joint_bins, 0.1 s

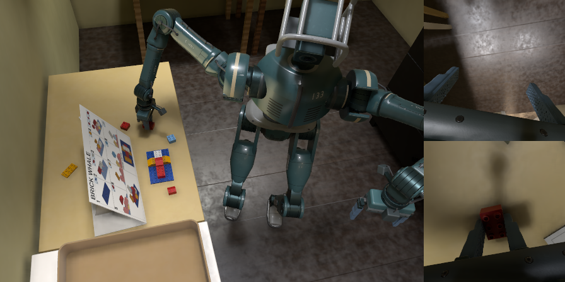R joints 54 127 -121 109 -83 28 -114, 16 -577 26, -1 -1 -100, 100 -8 -1, 31. L joints 120 46 -104 92 110 -97 44, 477 246 351, 0 0 -100, 0 100 0, 110. Torso joints 352. Base. Camera 979 -186 1292, -59 -6 -81, -16 99 4

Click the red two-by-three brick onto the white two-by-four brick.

119 129 142 139 122 133 164 0 128 127 128 127 128 127 128 255 126 128 128 128
